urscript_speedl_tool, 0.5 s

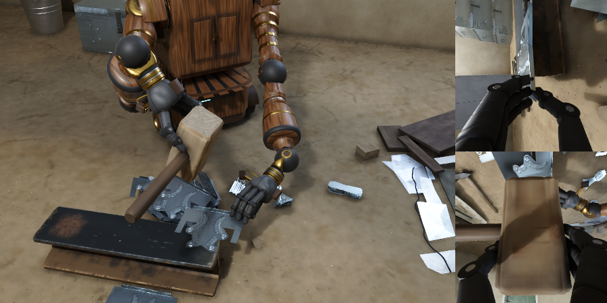R -100 563 882, 53 81 -25, 38 4 93, 90, tips 0 -53 145, 23 55 146, 0 55 146, -23 55 147. L 19 867 919, -62 33 -71, 20 94 27, 0, tips 0 11 144, 23 -5 146, 0 -4 146, -23 -3 145. Camera 1004, -1 57 82, 100 2 0

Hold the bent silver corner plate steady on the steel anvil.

speedl(in_tool([0.000, 0.000, 0.000, 0.00, 0.00, 0.00]), a=5) # right
rq_move(103) # right
set_thumb([0.000, 0.000, 0.000]) # right
set_index([0.000, 0.000, 0.000]) # right
set_middle([0.000, 0.000, 0.000]) # right
set_ring([0.000, 0.000, 0.000]) # right
speedl(in_tool([-0.038, 0.003, 0.000, -0.01, -0.17, -0.03]), a=5) # left
rq_move(254) # left
set_thumb([0.000, 0.000, 0.000]) # left
set_index([0.000, -0.003, 0.002]) # left
set_middle([0.000, 0.000, 0.000]) # left
set_ring([0.000, 0.002, -0.003]) # left
